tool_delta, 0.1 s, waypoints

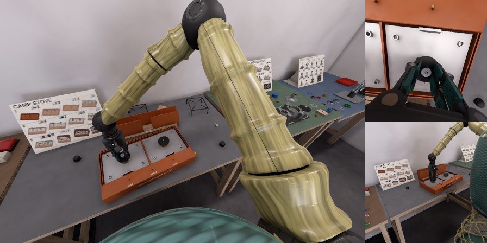R -313 593 394, 0 100 -1, -96 -1 -29, 30. Base. Head -18 43. Camera 692, 0 68 74, 100 0 0

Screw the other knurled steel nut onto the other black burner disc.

R500498488500500499499 B500500500 E501500
